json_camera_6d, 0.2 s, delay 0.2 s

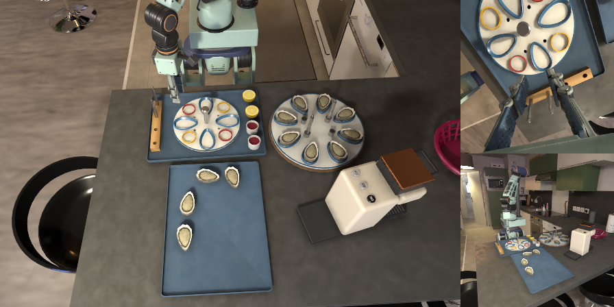R -177 -206 1094, 2 54 84, -15 83 -54, 36. Base. Camera 973, -1 -54 -84
{"arm": {"position": [-0.177, -0.206, 1.094], "rotation": [0.989, 0.111, -0.095, -0.145, 0.831, -0.536], "gripper": 0.036}, "base": [0.000, 0.000, 0.000]}

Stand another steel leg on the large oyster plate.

{"arm": {"position": [-0.272, -0.205, 1.098], "rotation": [0.989, 0.116, -0.087, -0.145, 0.830, -0.538], "gripper": 0.036}, "base": [0.000, 0.000, 0.000]}
